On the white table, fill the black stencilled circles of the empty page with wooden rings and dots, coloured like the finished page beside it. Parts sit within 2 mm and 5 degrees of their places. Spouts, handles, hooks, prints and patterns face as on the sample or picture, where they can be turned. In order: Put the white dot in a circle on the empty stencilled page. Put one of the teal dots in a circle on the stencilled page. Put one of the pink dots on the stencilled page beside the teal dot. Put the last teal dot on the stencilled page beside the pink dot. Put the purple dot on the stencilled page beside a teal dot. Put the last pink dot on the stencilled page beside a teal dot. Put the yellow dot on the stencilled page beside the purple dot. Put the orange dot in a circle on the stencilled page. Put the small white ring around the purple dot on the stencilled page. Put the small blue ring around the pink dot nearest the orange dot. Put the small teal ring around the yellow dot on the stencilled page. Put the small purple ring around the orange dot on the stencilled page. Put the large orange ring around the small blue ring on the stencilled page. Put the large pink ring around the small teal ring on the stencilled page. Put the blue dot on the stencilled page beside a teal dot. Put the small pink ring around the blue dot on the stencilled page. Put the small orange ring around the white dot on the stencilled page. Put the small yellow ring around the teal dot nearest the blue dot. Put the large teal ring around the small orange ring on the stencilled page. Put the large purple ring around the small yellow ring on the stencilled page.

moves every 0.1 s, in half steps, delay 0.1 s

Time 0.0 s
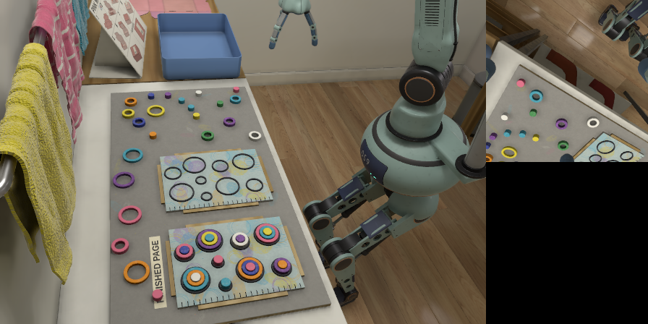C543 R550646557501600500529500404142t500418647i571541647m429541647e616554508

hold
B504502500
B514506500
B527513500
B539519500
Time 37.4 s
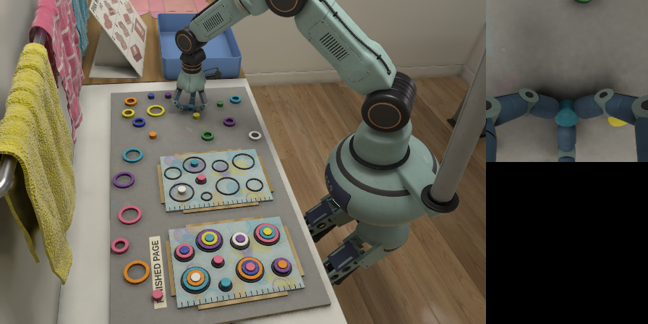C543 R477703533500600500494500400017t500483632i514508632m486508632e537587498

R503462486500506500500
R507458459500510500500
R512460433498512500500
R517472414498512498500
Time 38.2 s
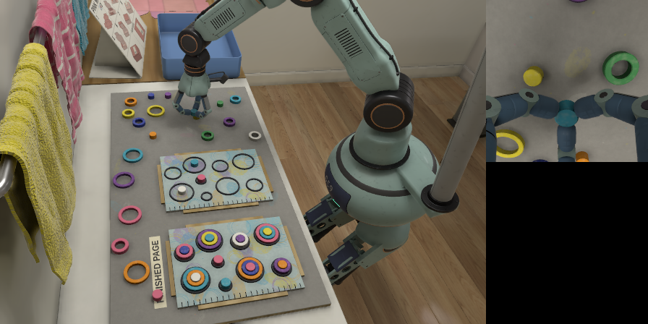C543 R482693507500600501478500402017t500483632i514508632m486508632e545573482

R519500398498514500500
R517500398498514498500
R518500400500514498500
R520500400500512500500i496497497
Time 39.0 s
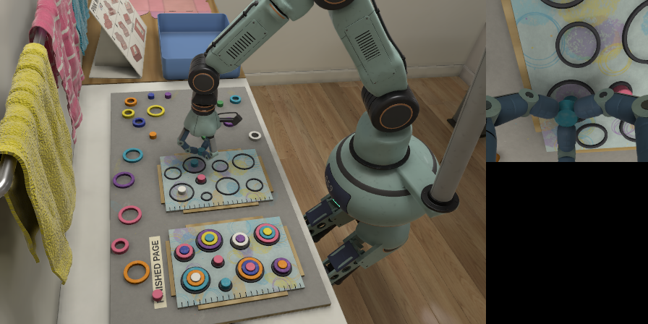C543 R490693462500600501458501409017t500483632i514508632m486508632e552568464

R518502402498514500500
R517506414498514498500
R514512429498512498500
R508518451498510500500
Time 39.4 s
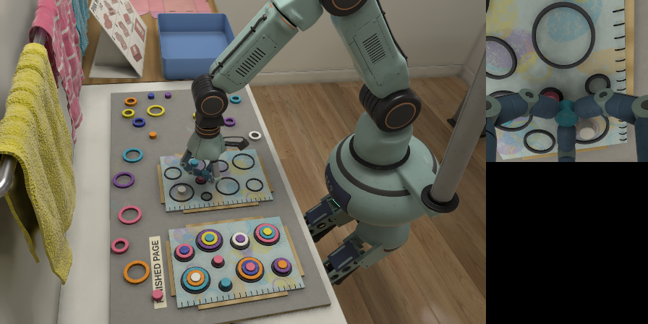C543 R493694443500600501449501414017t500483632i514508632m486508632e553569457

R504518474498508500500
R503510490
R502504498
hold
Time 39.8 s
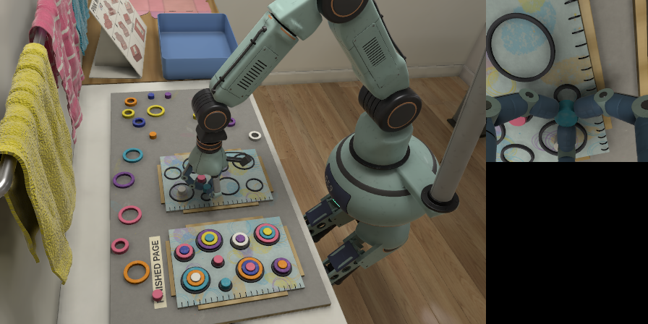C543 R494696437500600500445500417017t500483632i514508632m486508632e551570455

hold
R498510500
R498520500
R500522500
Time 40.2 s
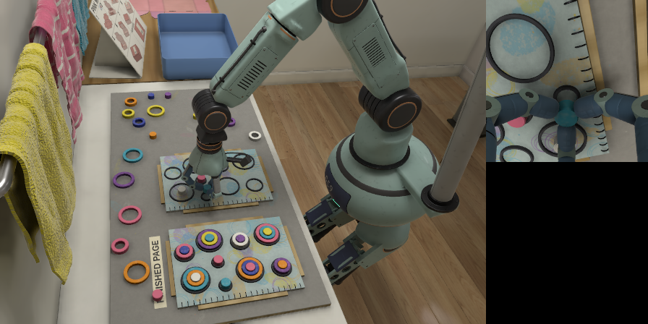C543 R494698437500600500445500417017t500483632i514508632m486508632e550571455

R500520502
R500516500
R500512500
hold
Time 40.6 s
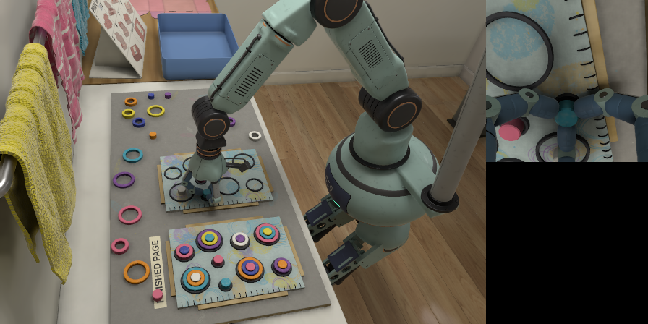C543 R494702437500600500445500417017t500483632i514508632m486508632e548573454

hold
hold
Ri497498498m503498498
Rt500501500i499499500m501499500
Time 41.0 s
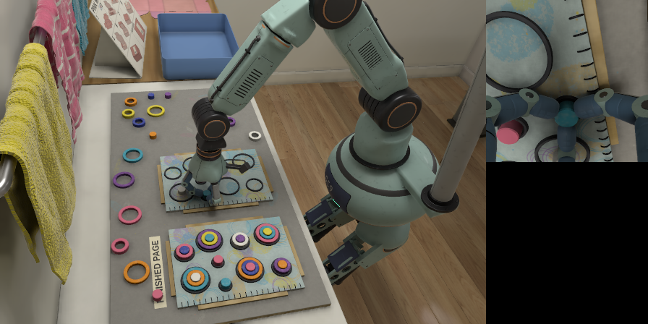C543 R494702437500600500445500416017t500483632i515508632m486508632e548573454

Rt500499500i501500500m499500500
Rt500496500i503502500m497502500
R500500500
hold
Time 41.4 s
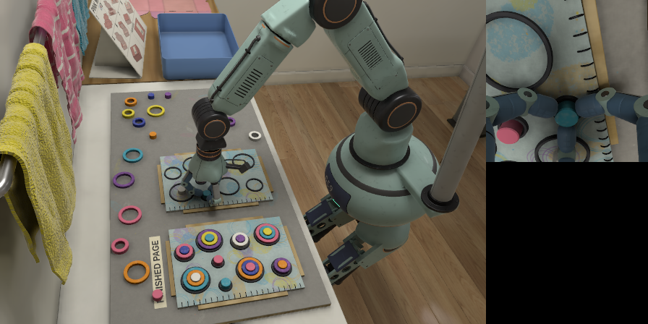C543 R494702437500600500445500416022t500480632i517509632m484509632e548573454

R500498500
R500488500m499501500
R498474502t500500501
R494466519500502500500
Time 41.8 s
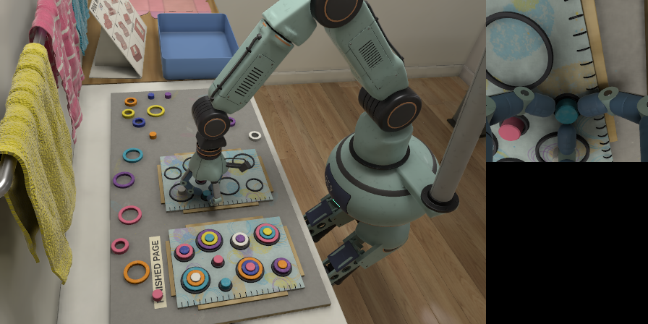C543 R494700437500600500445500416025t500479632i518510632m482510632e550572455

R485468541i501501501
R478476566
R469486587502502500500
R466494597
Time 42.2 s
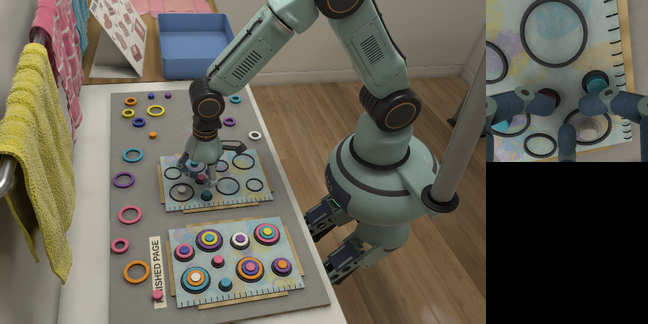C543 R490694451501600500444500417026t500479633i518510633m482510632e551570461

R464498599
R467502601500502500500
R465500601
R466500599502502502500
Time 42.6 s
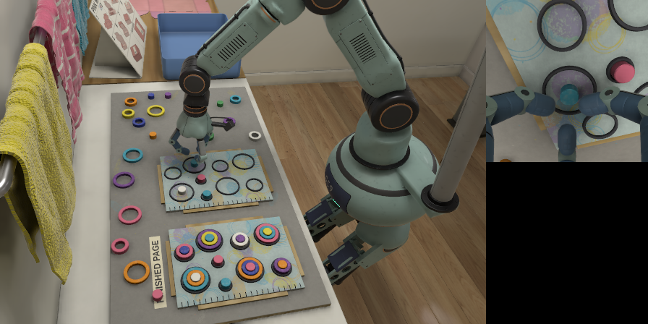C543 R482694473501600499443500418026t500479633i518510633m482510632e546572469

R466500599502504502500
R464500599
R464502599502502500500
R466502599502502500500
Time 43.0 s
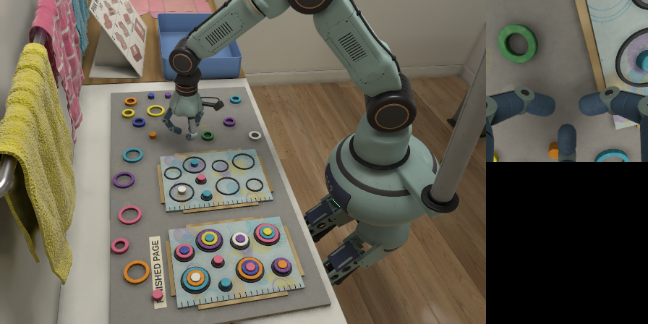C543 R475694494500600500441500419026t500479633i518510633m482510632e541577478

R466500599
R466500599500502500500
R465500601
R464500599502502502500
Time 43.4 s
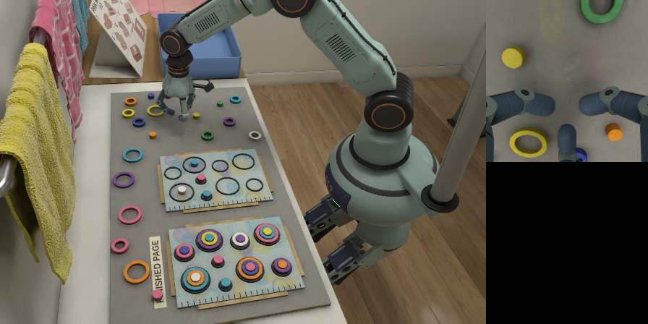C543 R468694516501600499440500420026t500479633i518510633m482510632e536585489

R466500597502502502500
R466500597502502500500
R466504599502504500500
R469510589
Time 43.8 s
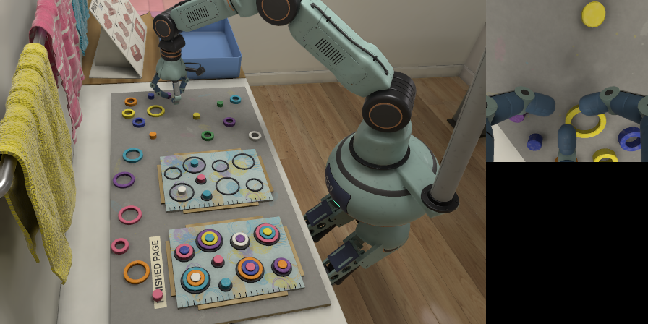C543 R460694537501600500439500421026t500479633i518510633m482510632e531596501

R474514572500502502500
R482518548
R490518525
R495512510
